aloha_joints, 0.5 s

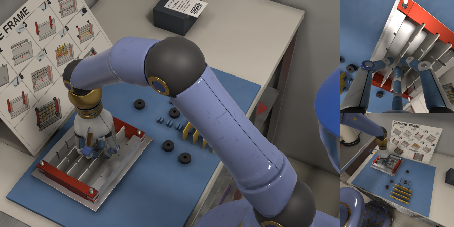R joints -1 36 -10 99 8 51 -10, 520 -49 868, -7 2 -100, 100 -5 -7, 16, tips 0 -17 147, 13 8 146, -13 8 146. Torso joints 503. Base. Camera 6 505 1912, 31 -55 -78, -88 -48 -2
[-0.016, 0.620, -0.172, 1.727, 0.146, 0.882, -0.178, 0.11, 0.000, -0.017, 0.147, 0.013, 0.008, 0.146, -0.013, 0.008, 0.146, 0.503, 0.000, 0.000, 0.000]

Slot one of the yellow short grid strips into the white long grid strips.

[-0.017, 0.611, -0.174, 1.724, 0.144, 0.893, -0.176, 0.12, 0.000, -0.017, 0.147, 0.014, 0.009, 0.146, -0.014, 0.009, 0.147, 0.503, 0.000, 0.000, 0.000]
